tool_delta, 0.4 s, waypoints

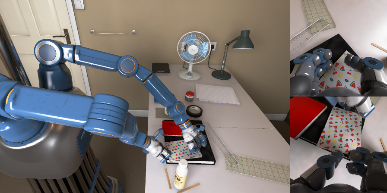R 91 686 544, 72 67 17, 32 -10 -94, 6, tips 0 -1 114, 15 28 95, -15 28 95. L 264 680 553, 52 69 -50, -59 -12 -80, 24, tips 0 24 108, 15 -22 109, -14 -24 110. Camera 1477, 0 56 83, 100 0 0

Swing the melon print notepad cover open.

R500500500499500499499t500500500i500500501m500500500 L504503493500499499498t500500500i500500500m497502499
